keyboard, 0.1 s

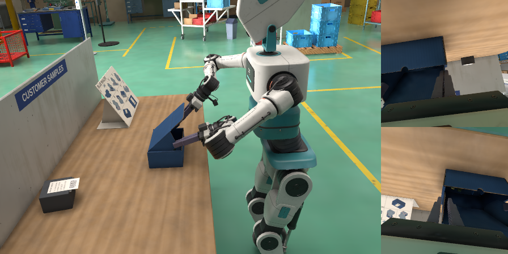R -108 692 1519, -68 73 0, 0 0 -100, 20. L -106 705 1305, -95 32 1, -1 0 -100, 2. Base. Camera 820, -3 43 90, 100 6 0

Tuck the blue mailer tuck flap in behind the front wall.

R> d6 r9 w6 i1 q1 l1 L> x2
